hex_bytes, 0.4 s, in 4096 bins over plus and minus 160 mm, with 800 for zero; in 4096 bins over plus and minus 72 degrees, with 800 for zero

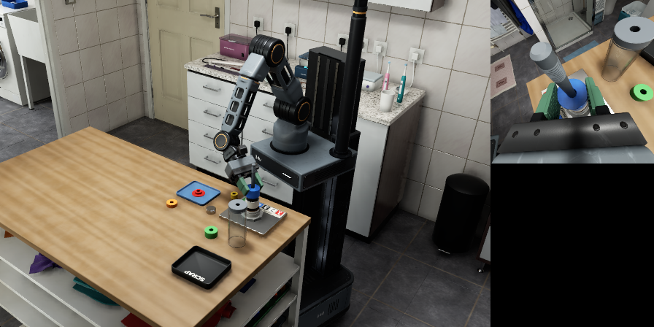R 47 876 1398, 47 50 -72, -84 1 -54, 43. Base. Camera 1001, 1 49 87, 100 -3 0

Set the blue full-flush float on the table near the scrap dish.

A3E7FA6B18008008009AD800800800
